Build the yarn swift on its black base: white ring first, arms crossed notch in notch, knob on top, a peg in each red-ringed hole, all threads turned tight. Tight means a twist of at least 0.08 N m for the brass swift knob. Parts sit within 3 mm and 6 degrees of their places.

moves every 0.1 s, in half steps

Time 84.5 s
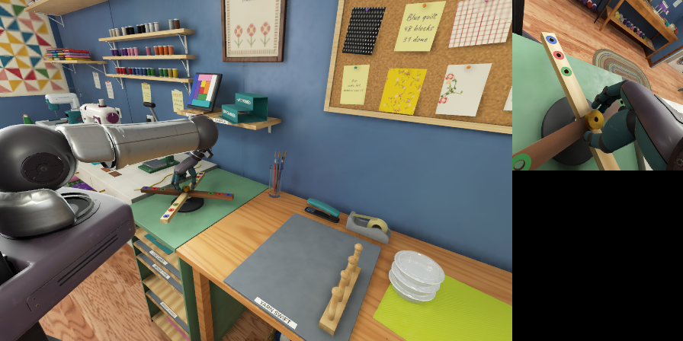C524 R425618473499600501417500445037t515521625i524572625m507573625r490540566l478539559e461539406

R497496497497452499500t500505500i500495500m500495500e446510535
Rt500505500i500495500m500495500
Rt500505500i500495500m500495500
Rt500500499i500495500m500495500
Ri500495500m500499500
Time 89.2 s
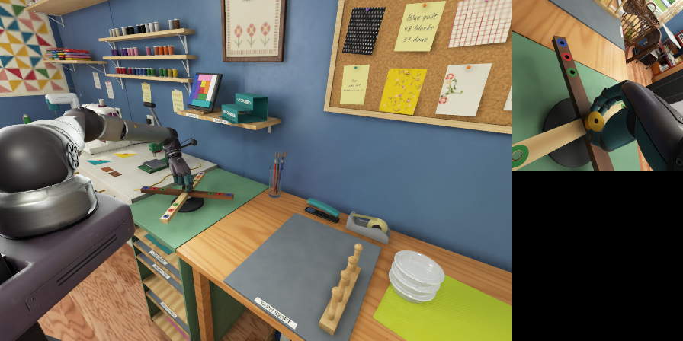C524 R425618473501600500558500419032t513522625i524568625m506570626r490543556l478542551e374538417

Rt501495500i500508500m500506500r500500504l501498505
Rt502498500r500499504l500499503
Ri500501500r500496505l501498505
Rr500497504
R499498498500496500500r500498503
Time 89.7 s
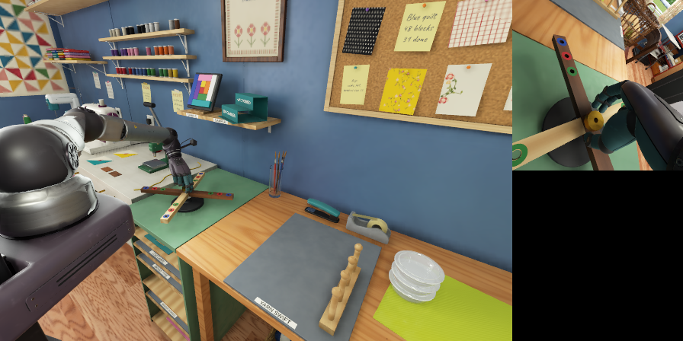C524 R425618473500600500559500419043t515518625i524576625m506576626r490540563l479539558e374538417

R501498497500456500500r500500502l500500502e452500476
R502496499501410502500
R499492498500372500500r500501501
R499490498502356499500r500501501
R501492497501350497500e410438431
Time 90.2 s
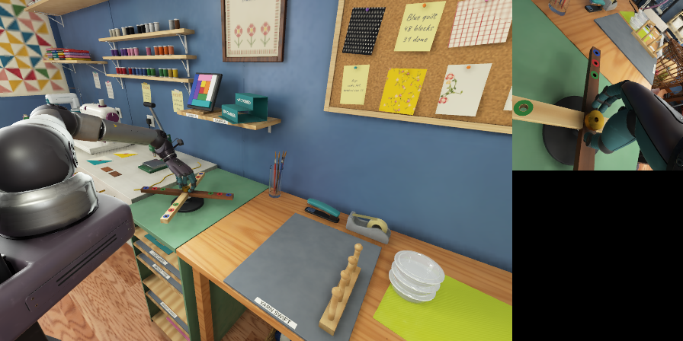C524 R425618473499600500595502468043t515518625i524576625m506576626r490540566l479539560e357534408

R503494497501352497500e451410453
R503496497501362496500
R503496497501376496500
R503498495501388497500
R501498496501396497500
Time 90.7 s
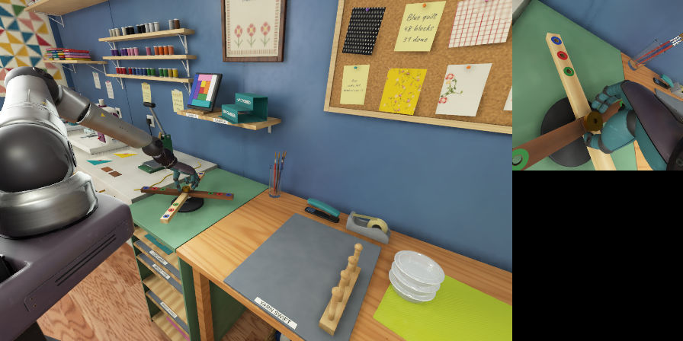C524 R426618473499600498580502560043t515518625i524576625m506576626r490540566l479539560e362508406

R497494499504400499500e752354536
R495490504504400501500
R494486506505400503500
R494486506505402503500
R495488504503402503500
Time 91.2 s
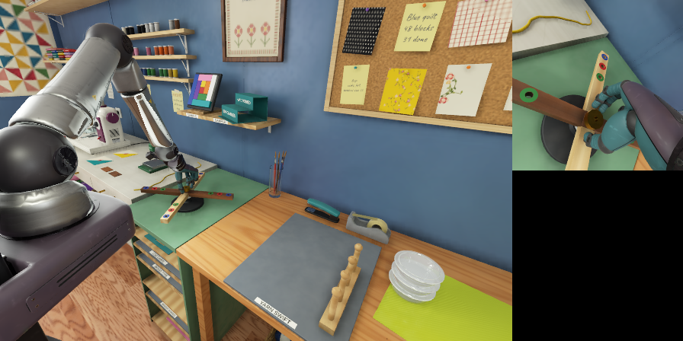C524 R425619473501600498520501598043t515518625i524576625m506576626r490540566l479539560e414486410

R497492503503404503500
R501494502501406504500
R505494503503410503500
R509492503503408501500e728652401
R511488503503404501500e682678408
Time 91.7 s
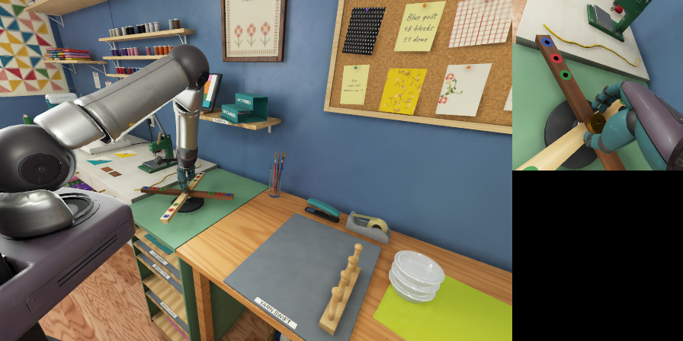C524 R423619473501600498453502588043t515518625i524576625m506576626r490540566l479539560e463501397

R511488503503396503500e623684434
R508492499501384504500e564674470
R506496498501368504500e506644519
R503502495501358502500
R500504494499352503500
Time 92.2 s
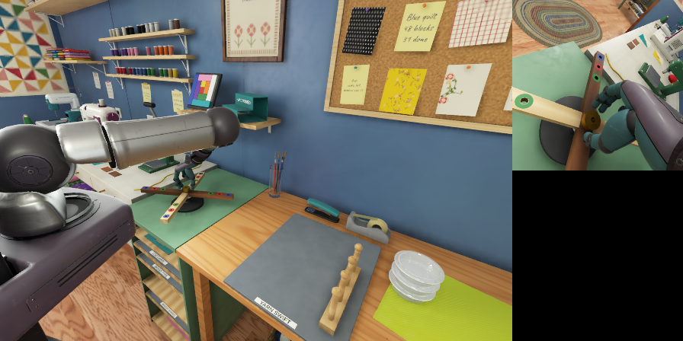C524 R425617474501600501402501522043t515518625i524576625m506576626r490540566l479539560e476533392

R497506492498350501500
R496504493498352501500t500504500i500496500m500496500e371536606
R496500495498388501500t500506500i500495500m500494500e392528582
R497498497498436501500t500506500i500495500m500494500
Rt500505500i500495500m500494500
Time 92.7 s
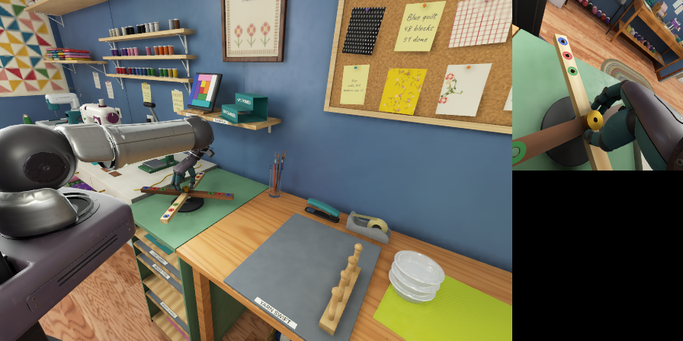C524 R425618473499600501421500439034t515522625i524571625m506571626r490540566l479539560e456541410

Rt500500499i500495500m500494500
Ri500495500m500494500
R499500498499500498500i500495500m500499500
Rt500502500i500499500m500498499
Rt500509499i499498499m500496498r500500499l500500499
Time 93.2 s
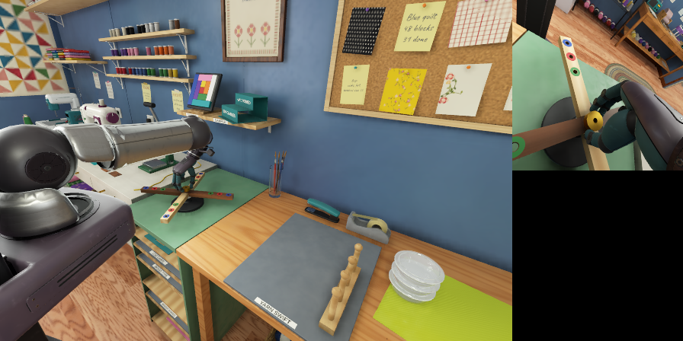C524 R424618473500600500424500435029t515522624i524566626m506566626r490540566l479539560e455541411

Rt501513498i499496498m500493497r500500497l501500497
R501498497500504500500t500511498i499495499
R499498498500540500500t500511498i499494499r500500497l501500497
R500498500502586499500r500500497
R500498500502624499500r500500497l500500498
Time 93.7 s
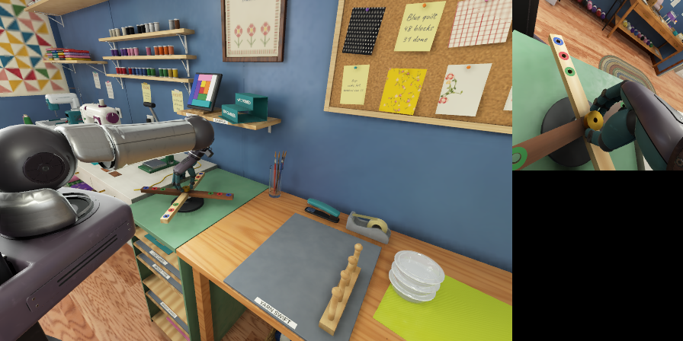C524 R424619473501600500413501450026t515524624i524565626m506565625r490540562l479539556e460540407

R502498499501642502500t500512497i499494498m500492498r500500497l500500498e614472399
R503498501501648502500t501514497i499493498m500492497r500500497l500501498
R503498501501650504500t501515496i499492498m499491497l500501498
R500498500503642501500r499501498l500501498
R499498498503632501500
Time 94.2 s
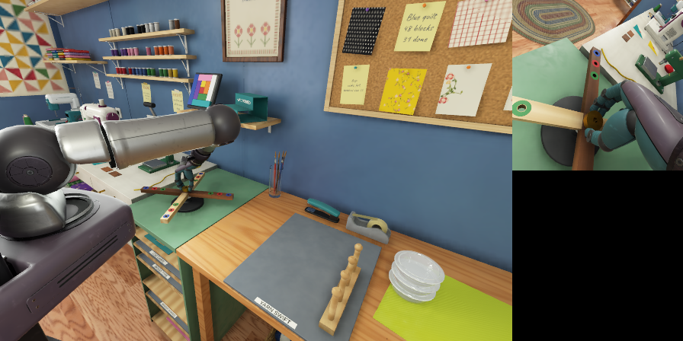C524 R425619473501600499413502550026t516524624i524565625m506565625r490540558l479540552e478527389

R497500499503618501500m500492497r500501499l500501499
R497500497503608503500
R499500496503600501500t501516496i499494498r500501499l500501499
R501498497503596501500
R504498499502598499500e248416580
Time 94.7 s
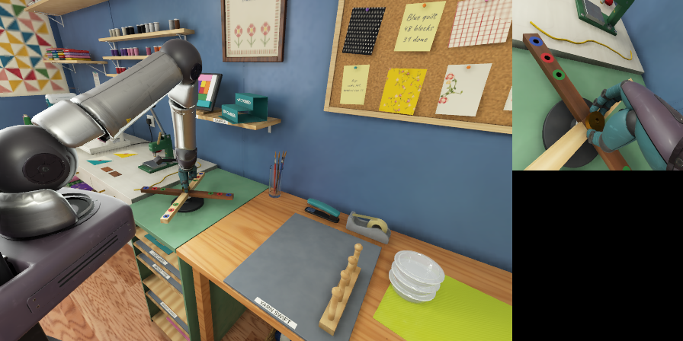C524 R424619473500600499468501595025t513524624i524564625m506565625r490542557l478542551e449493402

R504498499501600497500t505515496r500501499
R504498499501600496500
R504498499499598496500
R501498497499596498500
R501500497499594498500t499515497i498492498
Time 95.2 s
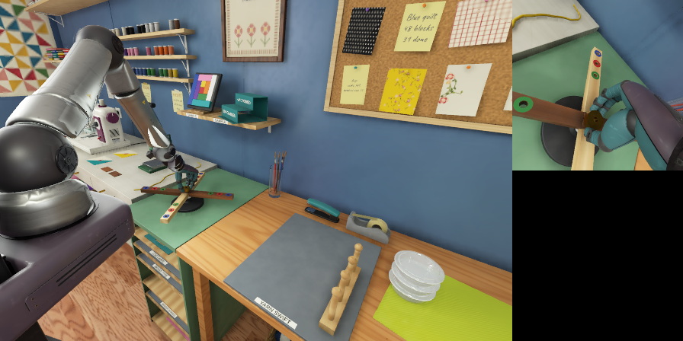C524 R425619473499600499538501592025t518525624i524565625m506565625r490543556l478542551e397489411

R499500498499598498500e224642461
R497498499501602497500
R496496499501610497500t496516496i499493498m500493498
R496498499501622497500
R497498499499636498500
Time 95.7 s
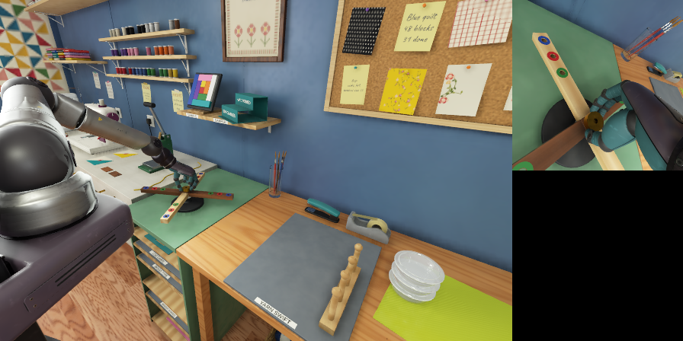C524 R426619473498600501594501533025t514524624i524564625m506564625r490543556l478542551e353521403

R497500497497646499500
R498500494497650499500t504517496i499495499
R497500492496650499500
R497500492496638499500
R498498494496596499500t506515496m499489496
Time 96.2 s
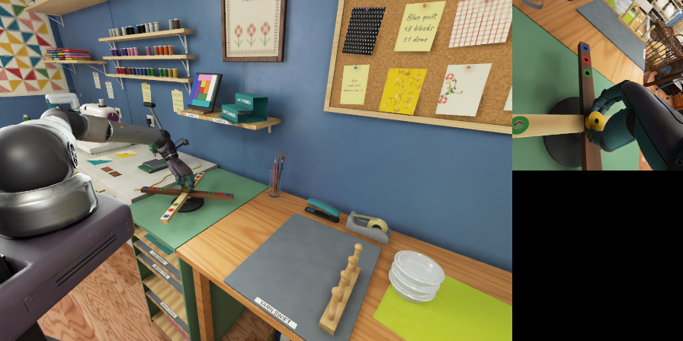C524 R426619473500600502575501434025t512525624i524564625m507567626r490543556l478542551e366538413

R498500494496550501500
R496500493
hold
R496500495499502503500
hold
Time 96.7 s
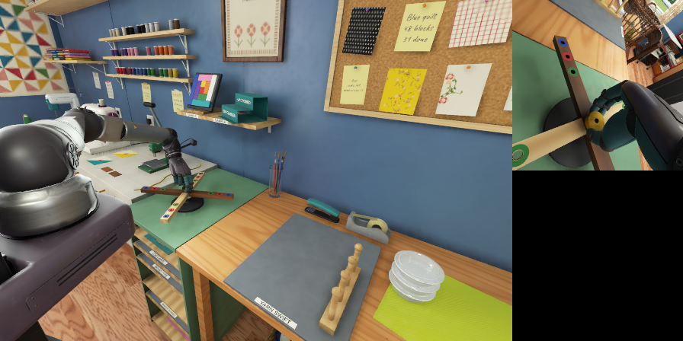C524 R426619473501600501559500419025t514525624i524564625m506567626r490543556l478542551e373538416

hold
R496500495499510503500
R496500495499526503500t506514497i499494498
R496500495499538503500
R496500495499542503500e547512516
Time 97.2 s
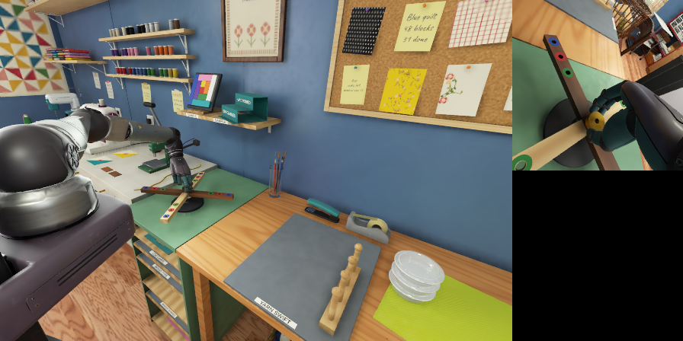C524 R426619473501600501547500412025t513525624i524563625m506567626r490543556l478542551e377539418

R494500496499534503500
hold
R494500496499510503500t508515496m499487495
hold
hold
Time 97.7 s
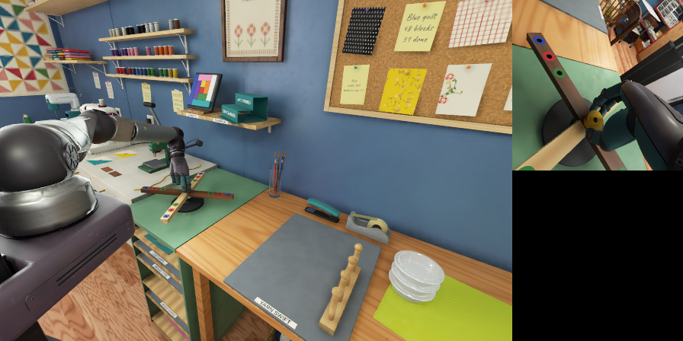C524 R425618473501600500536500407025t515526624i525566625m505565626r490543556l478542551e381540419

Ri497491497m500491496
Rt504510498i498493498m500494498
Rt501503500i500498500m500498500
Rt500499500i501501500m500501500
Rt500497500i501503500m500503500
Rt500495500i500506500m500506500r500500501
Rt500492500i499509500m500511499r500497503l500499501
Rt500496500i499506500m501508499r500498506l501498505
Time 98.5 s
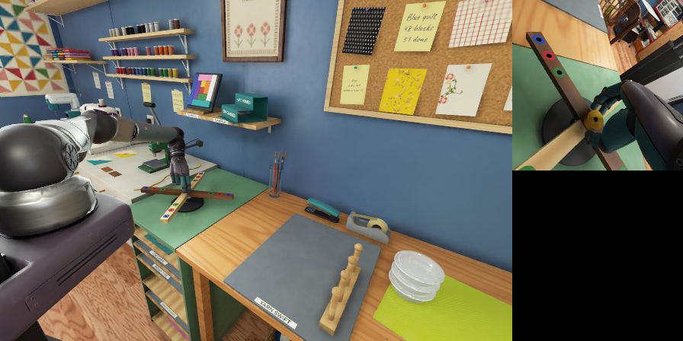C524 R425619473500600500536500407038t515520624i525573626m505572626r490542557l478542551e382540420

Rm501503500r500499504l500499504
R501494496r499501505l500499503
R501472497m500499500l501498503
R501452497r500501503
R503446497r500500502l501499502
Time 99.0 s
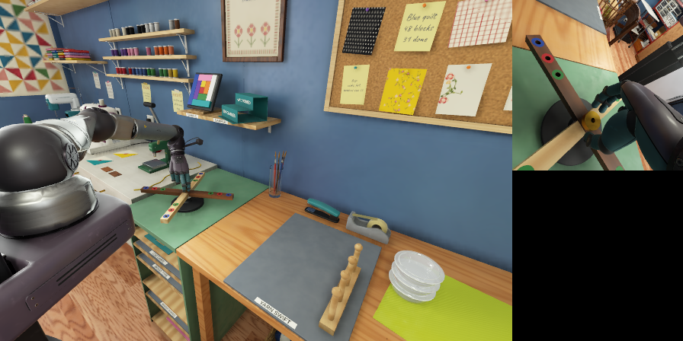C524 R425615473500600500536500407043t515518624i524576626m506575625r490541564l479538557e381538419

R506454492t500505500i500494500m500495500r500499502l500501502
R521466480500494500500
R538476462500490500500t500501500i499499500m500499500
R562482439500482500500t500505499i499497499m500498499r500500499
R585486419500476500500t500499500i500499500m500499500r501500500e453482480
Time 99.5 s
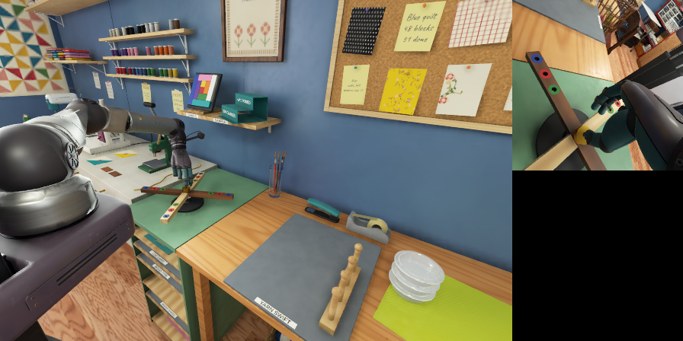C524 R430608468500600500540500408034t515522624i523571625m506571625r490540566l479539559e376531418

R601488403499470498500t500504500i500497500m500497500r500500499
R611488396499468498500t501508499i500495499m500495499r500500497l500500498
R614488393499468498500t500500501i500501500m500501500r500500501l500500501
R616488392499468498500l500500501e489480493
R615490390499466498500t499496501m500503501r500500502e499482498
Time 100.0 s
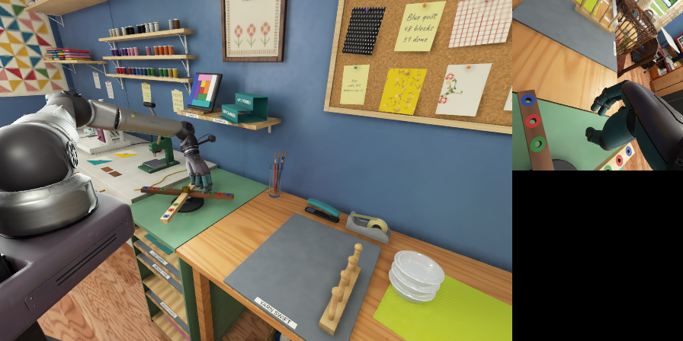C524 R452606447499600500559501420030t515525625i524569625m506570625r490540566l478539560e369527414

R615490390499466498500t500498500e511478503
R615490390499466498500e526472508
R616490392499468498500e540468514
R616490392499468498500e554464518
R616490392499468498500e572454520
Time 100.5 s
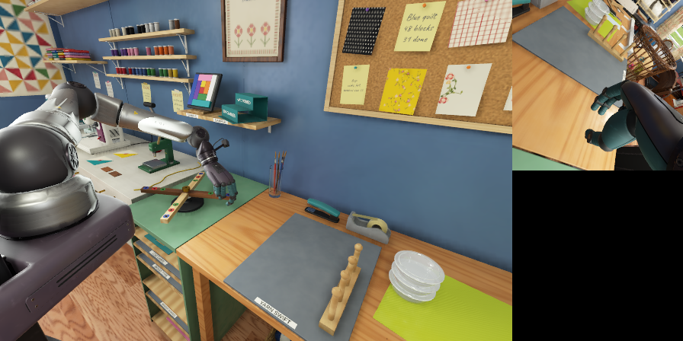C524 R476604425500600500577500436033t515523625i524570625m506571626r490540566l478539560e375520416

R615490390502468499500e593442520
R615490390501468497500e614428515
R615490390501468497500e640414504
R616490392499466498500
R618490391499466498500
